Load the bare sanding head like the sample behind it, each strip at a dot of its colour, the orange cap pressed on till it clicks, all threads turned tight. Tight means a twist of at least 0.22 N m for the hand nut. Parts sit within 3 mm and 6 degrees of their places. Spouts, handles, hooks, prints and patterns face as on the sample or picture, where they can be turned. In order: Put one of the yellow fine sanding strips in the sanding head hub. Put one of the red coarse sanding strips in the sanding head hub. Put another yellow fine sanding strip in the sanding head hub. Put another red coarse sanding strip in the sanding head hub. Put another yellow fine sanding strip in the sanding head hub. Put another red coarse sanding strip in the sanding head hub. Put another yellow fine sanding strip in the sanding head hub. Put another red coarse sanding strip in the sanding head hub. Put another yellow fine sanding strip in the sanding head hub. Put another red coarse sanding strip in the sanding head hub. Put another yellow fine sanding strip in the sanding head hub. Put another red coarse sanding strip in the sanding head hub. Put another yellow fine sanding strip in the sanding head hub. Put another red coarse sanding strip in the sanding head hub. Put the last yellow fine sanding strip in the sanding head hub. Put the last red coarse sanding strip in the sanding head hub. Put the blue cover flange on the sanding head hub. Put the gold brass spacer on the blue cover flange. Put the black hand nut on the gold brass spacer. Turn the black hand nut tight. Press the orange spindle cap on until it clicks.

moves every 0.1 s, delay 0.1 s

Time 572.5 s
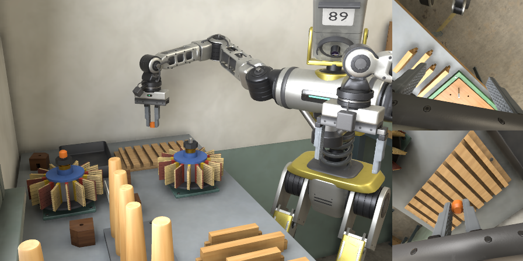C519 R463620593499600501402499522020e520558638 L580595452500600500579500439110e649552437

R533483449500499499500e485503493
R533484449e478507489
R534485449
R534488449
R533490449499499499500
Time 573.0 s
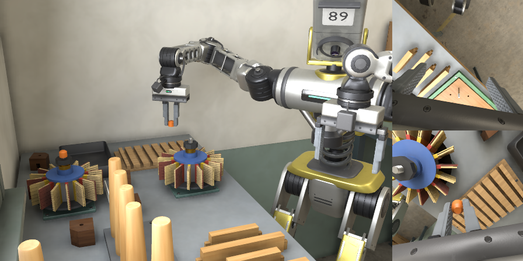C519 R482611566499600501402499521020e511561633 L580595452500600500579500439110e650552437

R531495452
R527500458
R518506472
R509510486500500499500
R504507495
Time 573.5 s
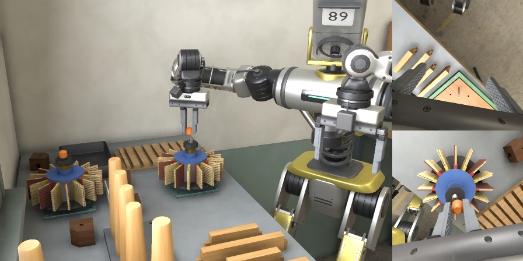C519 R496610545500600500402499520020e489578613 L580595452500600500579500439110e650551437

hold
hold
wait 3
R499500501
hold
hold
